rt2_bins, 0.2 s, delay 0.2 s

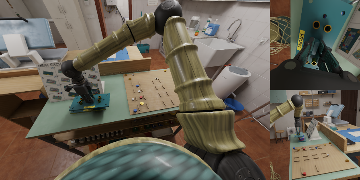R 584 135 123, -1 -1 -100, 98 -21 -1, 16. Base. Head -19 46. Camera 127 -26 597, 66 -23 -71, -33 -94 0

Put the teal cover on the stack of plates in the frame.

0 128 129 128 128 128 128 238 128 128 128 128 128
